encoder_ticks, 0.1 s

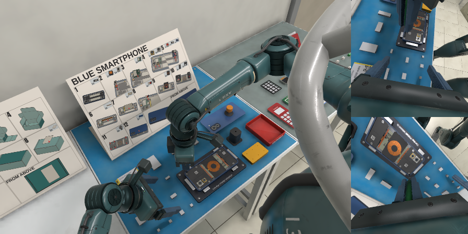R joints 77 33 -93 108 -103 84 36, 406 -97 889, 0 0 -100, -63 77 0, 12. L joints 50 33 -68 98 88 -65 -53, 402 8 866, -16 -62 -76, -97 25 0, 100. Torso joints 416. Base. Camera 151 191 1525, 46 -48 -75, -77 -64 -7
2930,2423,993,3275,876,3007,2463,12,2620,2426,1271,3167,3055,1304,1450,100,416,0,0,2048

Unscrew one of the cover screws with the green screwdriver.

2916,2426,1010,3274,869,3018,2799,0,2620,2426,1271,3167,3055,1304,1451,100,416,0,0,2048
